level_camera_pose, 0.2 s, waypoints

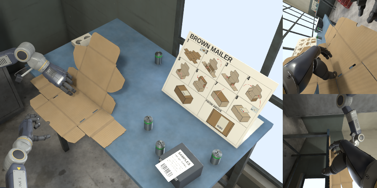R -419 1062 763, 48 60 64, -60 -31 74, 76, tips 15 -1 124, 24 89 126, 6 90 125, -10 40 67, -21 39 59. L -330 1016 940, 36 90 25, -71 9 70, 55, tips 15 -10 124, 24 -79 125, 6 -80 125, -10 -40 66, -21 -39 59. Base. Camera 1864, 0 75 67, 100 0 0
R395765441548560564440469574076t500500500i500500500m500500500r500500500l500500500 L417754485536590525429509570055t500500500i500500500m500500500r500500500l500500500 B500500500

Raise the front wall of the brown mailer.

R394770442549544575425478562068t500504500i500496500m500495500 L422758478524596517428505570034t501489499i500504500m500505499r500500499l500500499
